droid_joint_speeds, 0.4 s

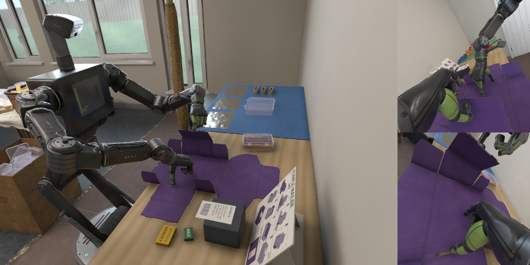R joints 73 32 -96 83 88 -37 -16, 528 -60 16, 1 1 -100, 46 89 1, 57, tips 15 -3 124, 15 93 126, 6 44 73, -10 40 65, -21 40 59. L joints 41 25 -22 85 85 -74 -40, 538 91 152, 3 -46 -89, -39 81 -43, 25, tips 16 -19 106, 17 -75 108, 6 -43 75, -10 -40 66, -22 -39 60. Torso joints 419. Base. Camera 904 -820 658, -31 83 -46, 95 31 -8

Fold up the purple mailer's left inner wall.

[0.00, 0.00, 0.00, 0.00, 0.00, 0.00, 0.00, 0.42, 0.000, 0.000, 0.000, 0.000, 0.000, 0.000, 0.000, 0.000, 0.000, 0.000, 0.000, 0.000, 0.000, 0.000, 0.000, -0.21, -0.31, 0.03, -0.16, 0.09, 0.30, -0.24, 0.73, 0.000, 0.000, 0.000, 0.000, 0.000, 0.000, 0.000, 0.000, 0.000, 0.000, 0.000, 0.000, 0.000, 0.000, 0.000, 0.000, 0.000, 0.000, 0.000]
